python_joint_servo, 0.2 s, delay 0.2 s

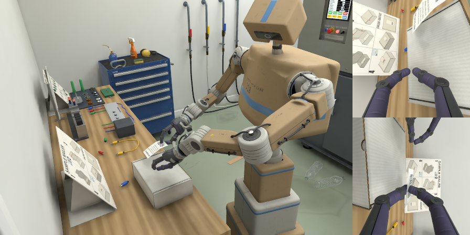R joints 18 29 -45 106 0 -33 44, 515 -114 169, 83 45 -34, 36 4 93, 0, tips 0 -11 148, 0 1 144. L joints 71 22 -89 80 -31 -25 131, 571 54 148, 58 -44 -68, -80 -20 -56, 3, tips 0 10 146, 0 -9 147. Torso joints 630. Base. Camera 656 1003 865, -17 -87 -45, -97 23 -7
right.servo_j([0.322, 0.514, -0.787, 1.853, 0.008, -0.572, 0.761])
right.gripper.move(0.000)
right.move_thumb(0.000, -0.011, 0.148)
right.move_index(0.000, 0.001, 0.144)
left.servo_j([1.247, 0.383, -1.560, 1.391, -0.535, -0.431, 2.285])
left.gripper.move(0.003)
left.move_thumb(0.000, 0.010, 0.146)
left.move_index(0.000, -0.009, 0.147)
torso.move(0.630)
base.move(0.000, 0.000, 0.000)

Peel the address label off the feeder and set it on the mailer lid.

right.servo_j([0.450, 0.322, -0.847, 1.733, -0.053, -0.687, 0.722])
right.move_thumb(0.000, -0.003, 0.144)
right.move_index(0.000, -0.006, 0.141)
left.servo_j([1.247, 0.384, -1.559, 1.393, -0.535, -0.432, 2.285])
left.move_thumb(0.000, 0.011, 0.146)
base.move(0.000, 0.000, -0.001)
